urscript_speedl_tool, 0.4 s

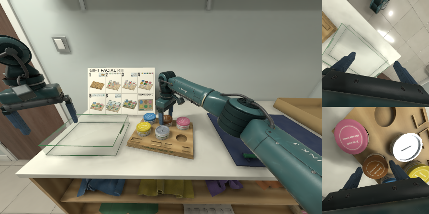R 27 340 481, 0 100 1, -57 1 -82, 77. L -346 223 283, 0 100 0, -87 0 -49, 110. Base. Camera 397, 0 49 87, 100 0 0

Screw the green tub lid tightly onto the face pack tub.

speedl(in_tool([0.006, -0.003, -0.038, 0.00, 0.00, -0.01]), a=5) # right
rq_move(76) # right
speedl(in_tool([0.000, 0.000, 0.000, 0.00, 0.00, 0.00]), a=5) # left
rq_move(0) # left
set_base([0.000, 0.000, 0.000])
